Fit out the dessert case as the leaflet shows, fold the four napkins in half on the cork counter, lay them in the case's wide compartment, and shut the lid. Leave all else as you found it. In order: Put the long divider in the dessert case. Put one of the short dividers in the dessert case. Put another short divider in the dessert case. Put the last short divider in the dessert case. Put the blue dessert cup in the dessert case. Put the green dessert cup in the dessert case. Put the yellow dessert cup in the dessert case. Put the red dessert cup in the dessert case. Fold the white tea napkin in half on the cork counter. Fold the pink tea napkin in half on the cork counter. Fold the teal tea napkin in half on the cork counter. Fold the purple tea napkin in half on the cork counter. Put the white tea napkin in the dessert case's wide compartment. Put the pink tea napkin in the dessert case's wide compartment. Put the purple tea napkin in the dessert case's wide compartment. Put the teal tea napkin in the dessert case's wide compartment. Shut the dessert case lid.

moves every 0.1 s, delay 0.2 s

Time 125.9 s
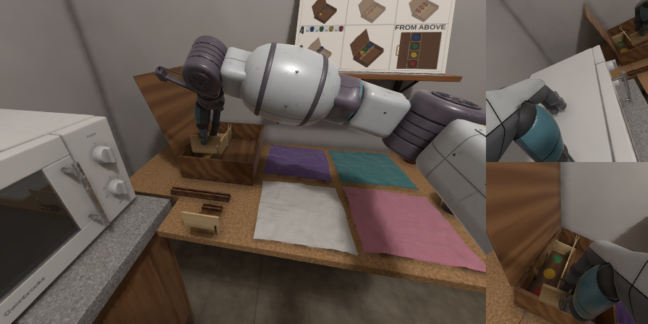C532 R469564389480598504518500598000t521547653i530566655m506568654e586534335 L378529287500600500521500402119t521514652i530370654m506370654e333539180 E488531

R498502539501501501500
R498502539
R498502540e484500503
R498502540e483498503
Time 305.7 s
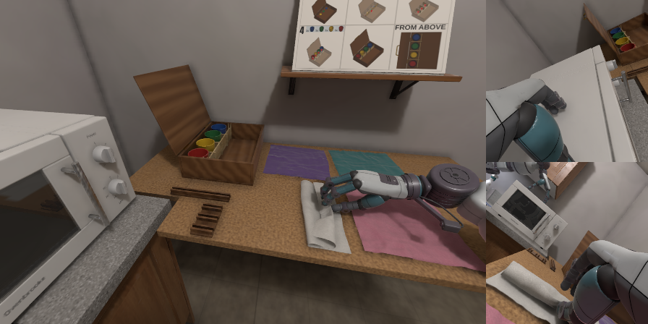C532 R562597351439576522425436513020t521538653i530579655m506578654e667579240 L378529287500600500521500402119t521514652i530370654m506370654e333539180 E488531

R502494499499500498500t500498500m500502500
R505490499499499495500
R507487498499499493500
R508485498498500492500
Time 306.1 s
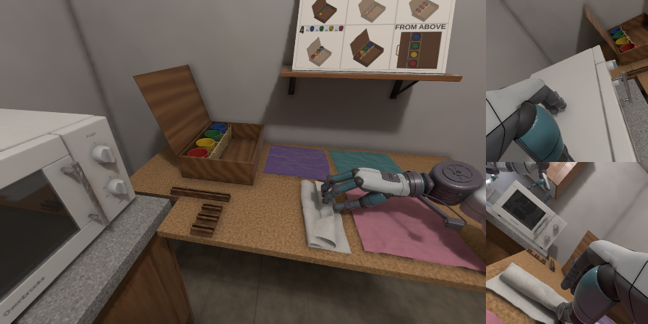C532 R563595350440577522423437514025t521535653i530580655m506581654e668578240 L378529287500600500521500402119t521514652i530370654m506370654e333538180 E488531

R508484498498500492500
R509484499498500492500
R508484499498500492500
R507484499498500492500
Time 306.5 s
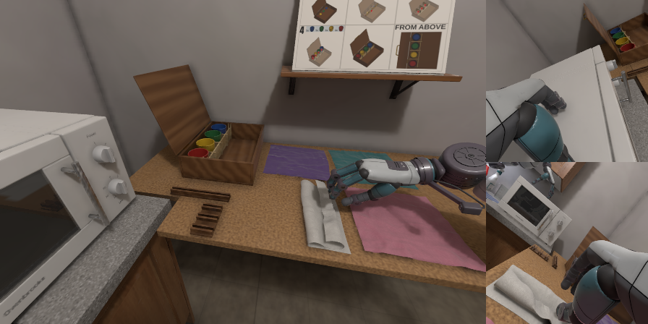C532 R566590350448583520418445514025t521535653i530581655m506581654e670570242 L378529287500600500521500402119t521514652i530370654m506370654e333538180 E488531

R506483499499500492500
R505483499499500491500
R504483499498500491500
R503485499498500493500
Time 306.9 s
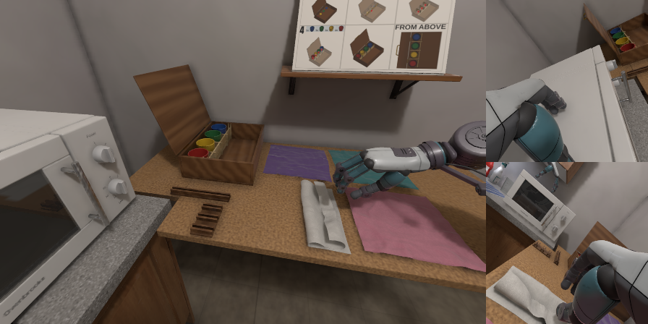C532 R570582349459589518412456515025t521535653i530581655m506581654e671563243 L378529287500600500521500402119t521514652i530370654m506370654e333538180 E488531

R503489500499500495500
R502495500500500497500
hold
R500500500
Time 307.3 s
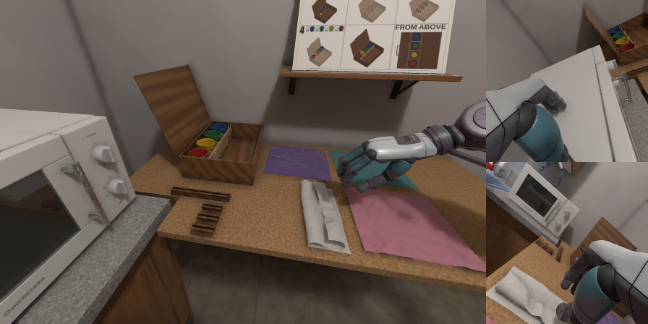C532 R572577349467593516408465516025t521535653i530581655m506581654e671557246 L378529287500600500521500402119t521514652i530370654m506370654e333538180 E488531

hold
hold
R497503496499500497500t500499500i500501500
R494506492497500493500t500496500i500504500m500504500
R490508487496500489500t500493500i500508500m500507500
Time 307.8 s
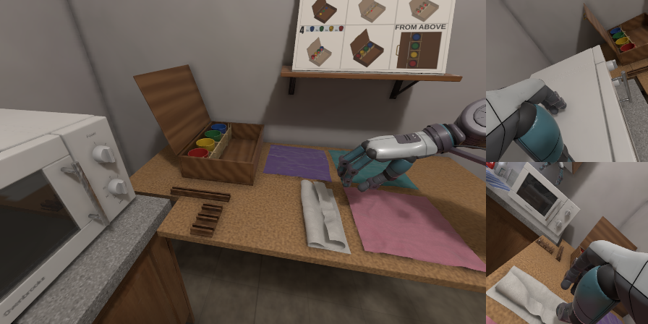C532 R572577349468593516408466516025t521535653i530581655m506581654e671557246 L378529287500600500521500402119t521514652i530370654m506370654e333538180 E488531

R488509485496500487500t500490500i500510500m500510500
R487510484496500486500t500489500i500511500m500511500
R488511484495500486500t500488500i500511500m500511500
R488511484495500486500t500488500i500511500m500511500
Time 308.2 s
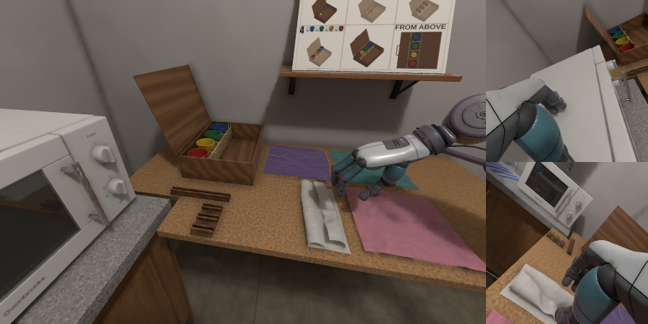C532 R569580344481597512404479517039t521529653i530588655m506588654e671551249 L378529287500600500521500402119t521514652i530370654m506370654e333538180 E488531

R488511484495500487500t500491500i500508500m500509500
R488511484495499488500
R489511485496499489500m500502500
R491511489498500493500
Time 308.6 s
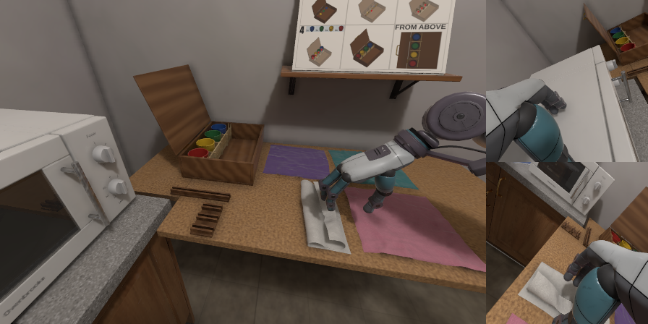C532 R564585336502600504402502518068t521514653i530602655m506602654e670539254 L378529287500600500521500402119t521514652i530370654m506370654e333538180 E488531

R494510494499500497500
R496510496
R496509496
R495509496
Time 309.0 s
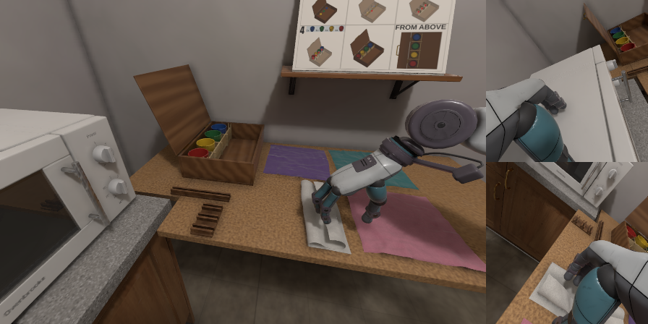C532 R561590332512599501402511517070t521513653i530603655m506603654e668531259 L378529287500600500521500402119t521514652i530370654m506370654e333538180 E488531

R496509496
R496508497
R497507498e501505500
R498504499
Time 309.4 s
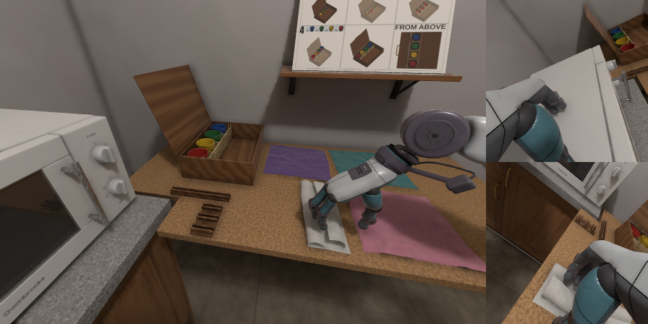C532 R560594330511599501402511517070t521513653i530603655m506603654e668530260 L378529287500600500521500402119t521514652i530370654m506370654e333538180 E488531

hold
hold
hold
R501502500
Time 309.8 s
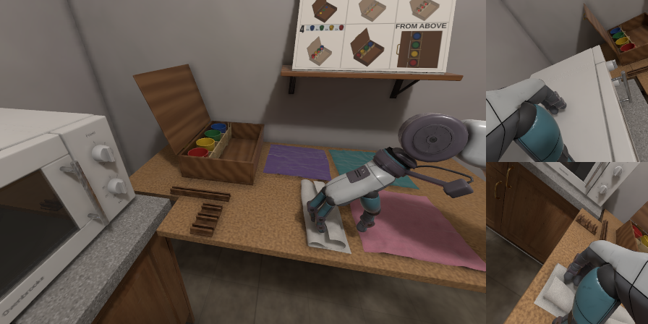C532 R559595330511599501402511517070t521513653i530603655m506603654e668531260 L378529287500600500521500402119t521514652i530370654m506370654e333538180 E488531

R501504500
R501507500
R501507499
R503507499500501500500
R505505500
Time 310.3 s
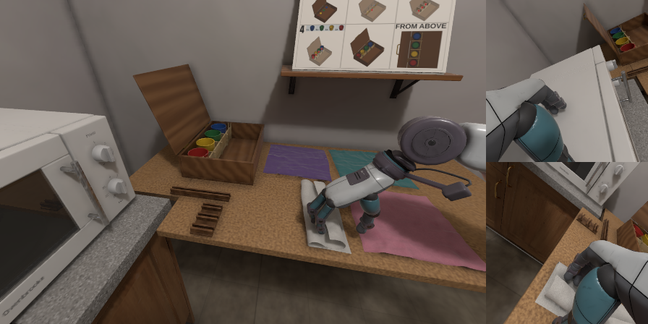C532 R559596330511599501402511517070t521513653i530603655m506603654e668531260 L378529287500600500521500402119t521514652i530370654m506370654e333538180 E488531

R508503500
R511502500
R512501500
R512501500
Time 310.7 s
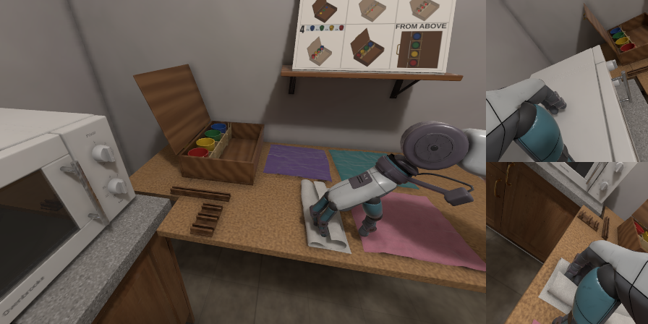C532 R562598330511599501402511518070t521513653i530603655m506603654e669535258 L378529287500600500521500402119t521514652i530370654m506370654e333538180 E488531

R512501500
R512501500
R511500501
R511500503500500500500
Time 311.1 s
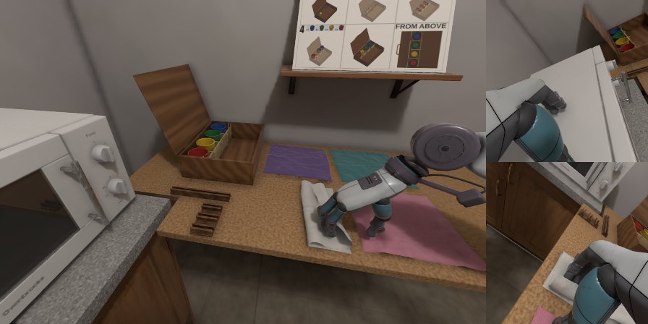C532 R567599330511599501402510518070t521513653i530603655m506603654e670542254 L378529287500600500521500402119t521514652i530370654m506370654e333538180 E488531

R511500505
R510501506
R510500506
R509500506
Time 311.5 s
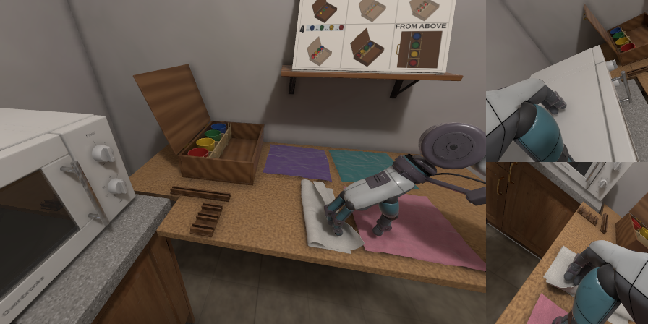C532 R571599331511599502402510518070t521513653i530603655m506603654e671547251 L378529287500600500521500402119t521514652i530370654m506370654e333538180 E488531

R508500505
R507500504
hold
R501500501
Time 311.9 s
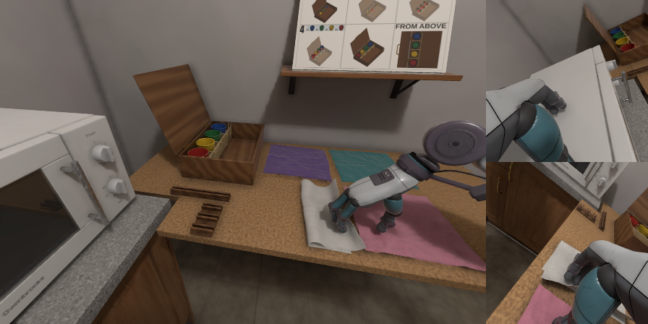C532 R575599333511599501402510518070t521513653i530603655m506603654e671548250 L378529287500600500521500402119t521514652i530370654m506370654e333538180 E488531

hold
hold
hold
R498500503499500500500
R496500506
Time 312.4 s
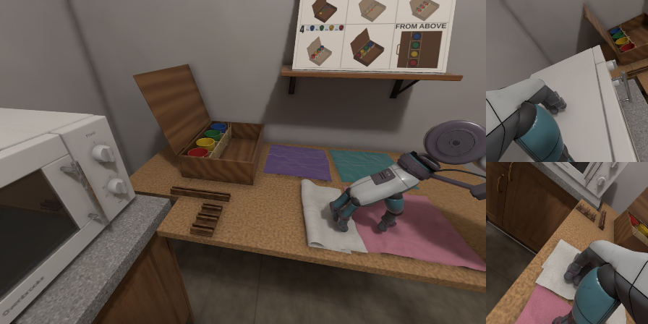C532 R575599334511599501402510518070t521513653i530603655m506603654e671548250 L378529287500600500521500402119t521514652i530370654m506370654e333538180 E488531

R494500509498500500500
R493500510497500501500
R492499511497500501500
R492500511498500501500
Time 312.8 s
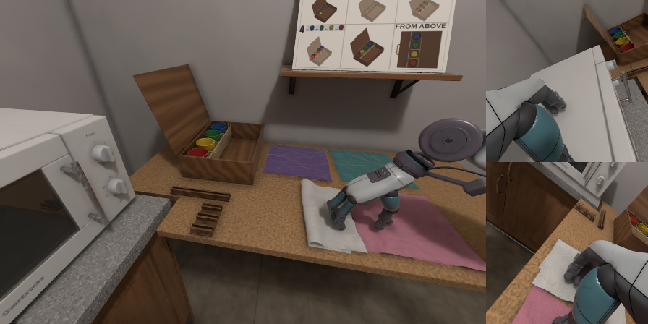C532 R574599336511599500402511518070t521513653i530603655m506603654e670543253 L378529287500600500521500402119t521514652i530370654m506370654e333538180 E488531

R493500509498500500500
R495500507498500500500
R497499504
hold
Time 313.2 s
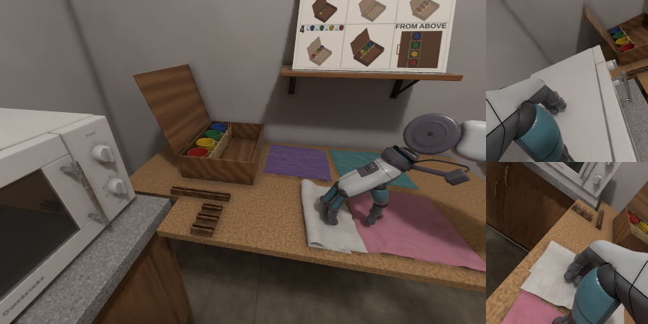C532 R571599340510599496402511517070t521513653i530603655m506603654e668532260 L378529287500600500521500402119t521514652i530370654m506370654e333538180 E488531

hold
hold
hold
R500501500
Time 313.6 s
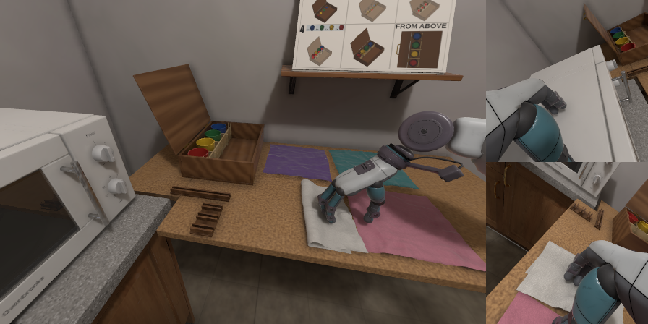C532 R570599341510599495402511517070t521513653i530603655m506603654e667529261 L378529287500600500521500402119t521514652i530370654m506370654e333538180 E488531

R500502500
R500503500
hold
R500502500
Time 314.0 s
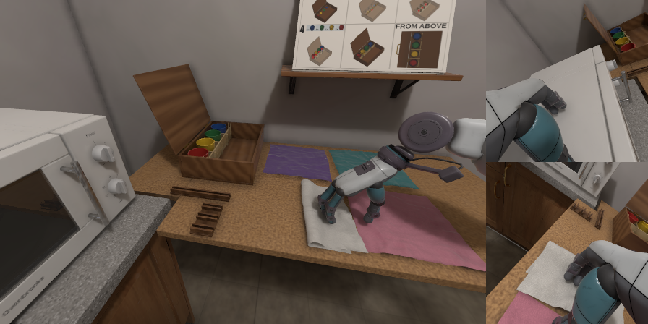C532 R570599341510599495402511517070t521513653i530603655m506603654e667529261 L378529287500600500521500402119t521514652i530370654m506370654e333538180 E488531

R500502500
R500503500500500501500
R500503500
hold
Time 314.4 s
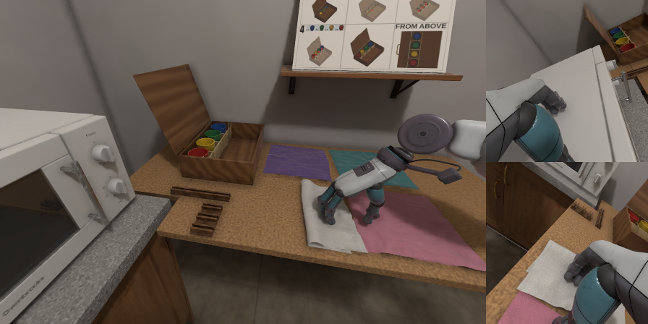C532 R570600341510599495402511517070t521513653i530603655m506603654e667529262 L378529287500600500521500402119t521514652i530370654m506370654e333538180 E488531

R500502500
R500502500
R500500500
hold
hold
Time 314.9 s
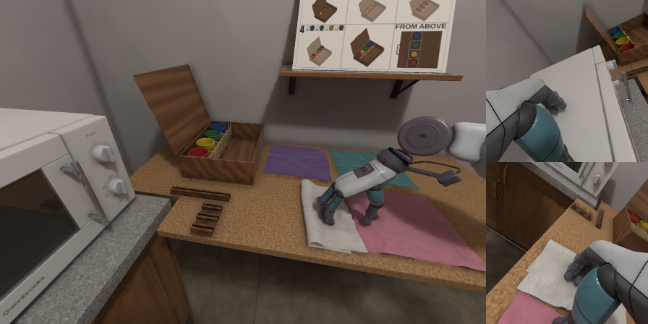C532 R570601341509599495402510517069t521513653i530602655m506603654e667530261 L378529287500600500521500402119t521514652i530370654m506370654e333538180 E488531

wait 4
R499500500
hold
R497499500
R496499501
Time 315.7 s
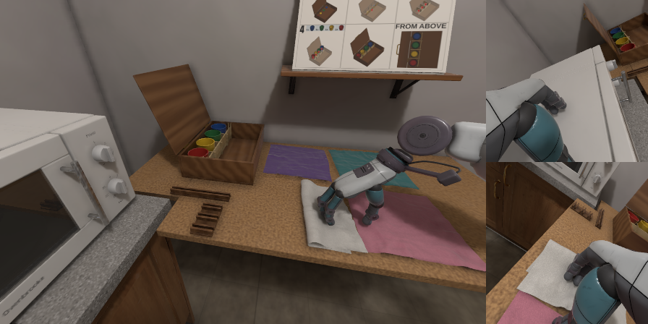C532 R570601341509599495402510517070t521513653i530603655m506603654e667530261 L378529287500600500521500402119t521514652i530370654m506370654e333538180 E488531

R495499501
R495500501
R494500501
R494500501
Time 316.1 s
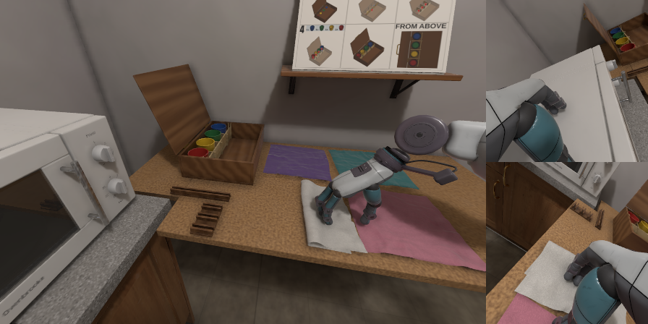C532 R568601341509599495402510517070t521513653i530603655m506603654e666528263 L378529287500600500521500402119t521514652i530370654m506370654e333538180 E488531

R495500501
R497500500
R498500500
hold
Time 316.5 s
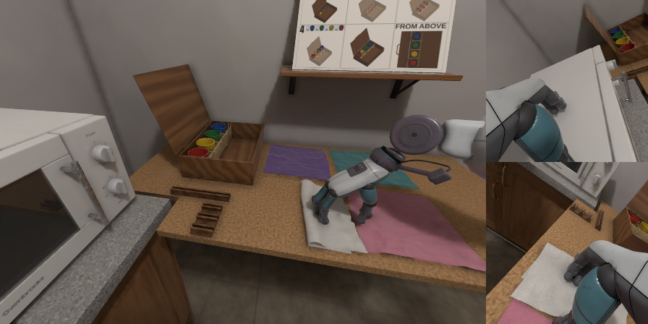C532 R566601341509599495402510517070t521513653i530603655m506603654e665525265 L378529287500600500521500402119t521514652i530370654m506370654e333538180 E488531

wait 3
R500501500
hold
R500502500
R499501500
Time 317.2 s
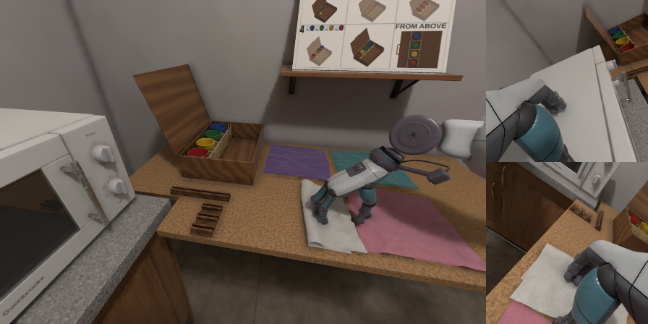C532 R566601341509599495402510517070t521513653i530603655m506603654e665525265 L378529287500600500521500402119t521514652i530370654m506370654e333538180 E488531

R498501501
R496501501
R495501501i500501499m500501500
R495501501
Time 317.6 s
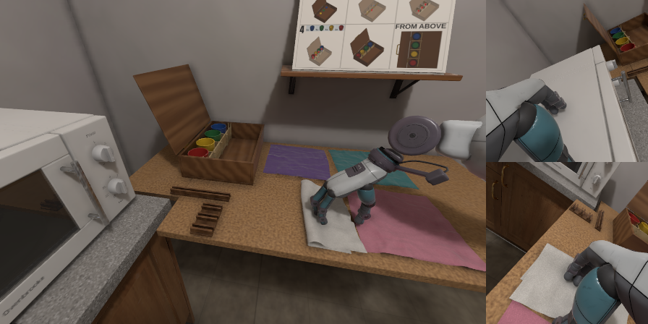C532 R565601342509599495402510517069t521513653i530603655m506602654e665525265 L378529287500600500521500402119t521514652i530370654m506370654e333538180 E488531

R495501501m500502500
R496501501m500503501
R497500501
Rm500504501
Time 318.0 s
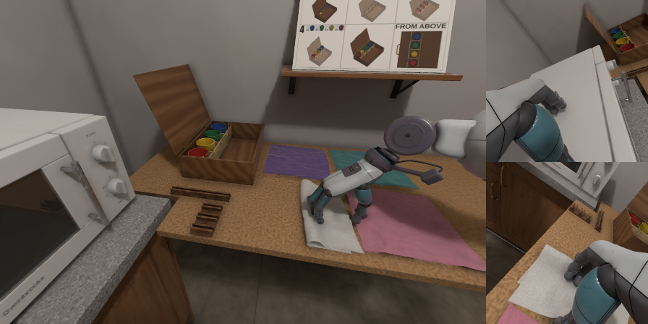C532 R563601342509599495402510517069t521513653i530603654m506602654e664523267 L378529287500600500521500402119t521514652i530370654m506370654e333538180 E488531

R499501500i500500501
hold
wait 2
R499501500
R497501501
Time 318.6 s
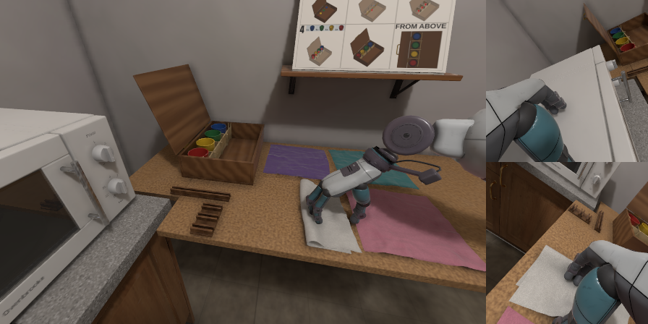C532 R563601342509599495402510517070t521513653i530604655m506603654e663522268 L378529287500600500521500402119t521514652i530370654m506370654e333538180 E488531

R496501501
R495501501
R494501501
R494501501
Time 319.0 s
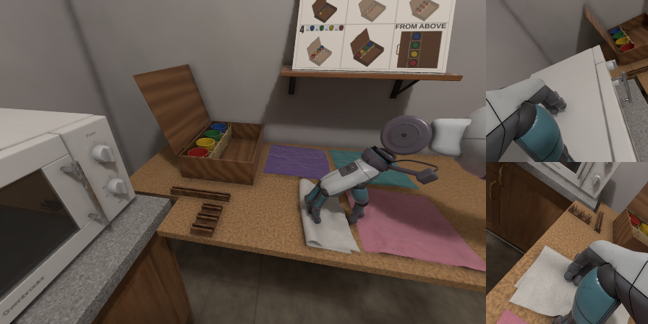C532 R562601342509599495402510517070t521513653i530603655m506603654e663521269 L378529287500600500521500402119t521514652i530370654m506370654e333538180 E488531

R494501501
R495501501
R496501501
R496501500
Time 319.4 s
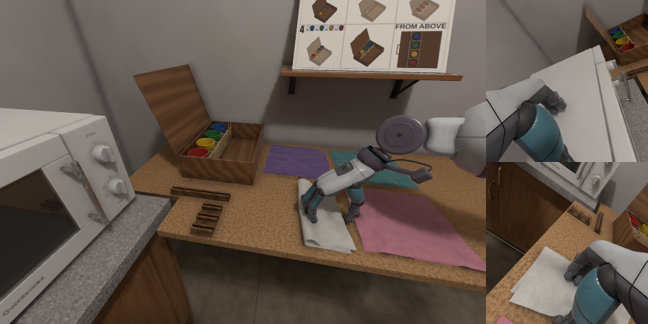C532 R559601343509599495402510517070t521513653i530603655m506603654e661519270 L378529287500600500521500402119t521514652i530370654m506370654e333538180 E488531

hold
hold
Rm501503501
hold
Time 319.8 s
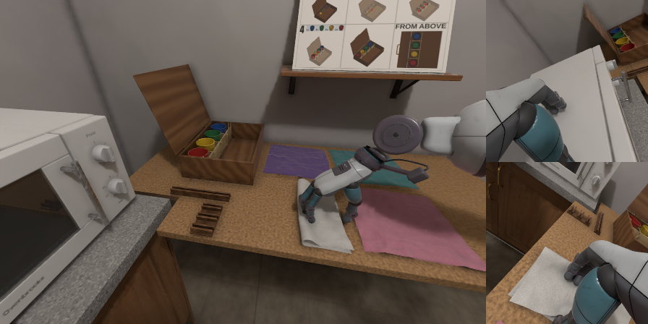C532 R558601343509599495402510517070t521513653i530603655m506604654e660517272 L378529287500600500521500402119t521514652i530370654m506370654e333538180 E488531

hold
R500499500
R500496500m500502501
R500492500
R500489500m499499499
R501488500m499498499
R503490501t500502500
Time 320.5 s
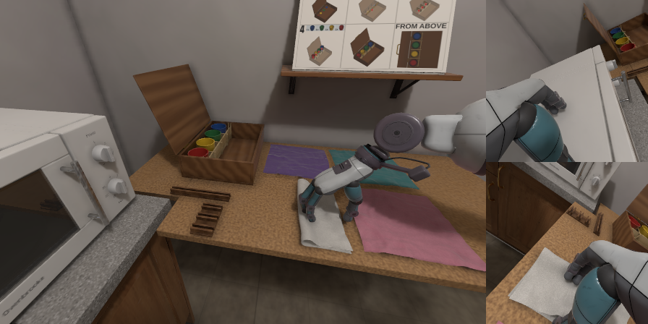C532 R558599343509599495402510517072t521513653i530603655m507606656e660517271 L378529287500600500521500402119t521514652i530370654m506370654e333538180 E488531

R511493502501501501500t500501500i500501500
R519497504501501502500t501504500i500498500m500499500
R526500504501501502500t500501500i500499500
R529501505502501502500i500501500
